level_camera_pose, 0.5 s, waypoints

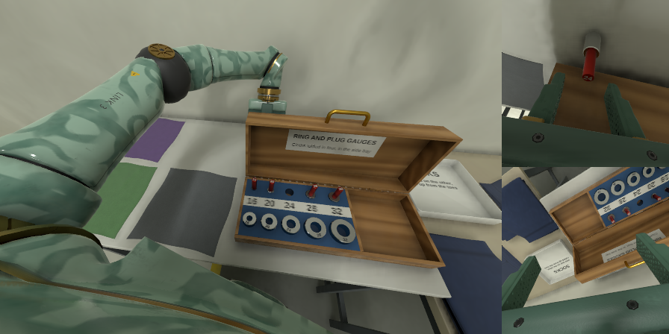R 268 -18 50, 4 99 12, -92 -1 39, 110. L 43 376 417, -7 90 -43, 99 1 -13, 46. Base. Head 23 52. Camera 482, 0 78 62, 100 0 0
R567496262504599512408499539110 L511594354493590457599501487046 B500500500 E500500

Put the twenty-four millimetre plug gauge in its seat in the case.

R567496262504599510408500539110 L511595354493590457599501487039 E500501
